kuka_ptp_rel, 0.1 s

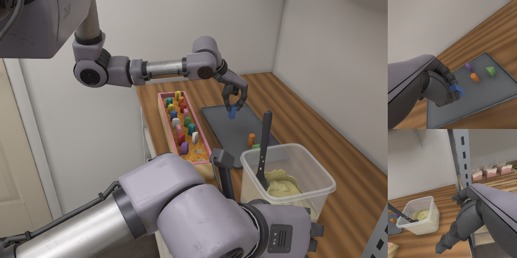R joints -22 40 135 50 -50 50, 393 -232 297, 4 73 -68, 99 -12 -7, 96, tips 15 -12 123, 26 105 124, 5 106 125, -16 106 122, -40 102 103. L joints -10 12 108 -4 -64 25, 427 360 145, 0 1 -100, -95 -33 0, 13, tips 15 -32 124, 22 -59 126, 5 -60 126, -12 -41 57, -27 -39 52. Torso joints 754. Base. Camera 255 -588 698, 4 83 -56, 100 -3 3

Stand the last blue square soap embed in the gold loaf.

R: PTP_REL {A1 0.08, A2 0.00, A3 -0.03, A4 0.03, A5 -0.03, A6 -0.01}
L: PTP_REL {A1 -3.04, A2 -0.56, A3 3.51, A4 4.35, A5 0.33, A6 -8.45}
L: GRIP(0.5)
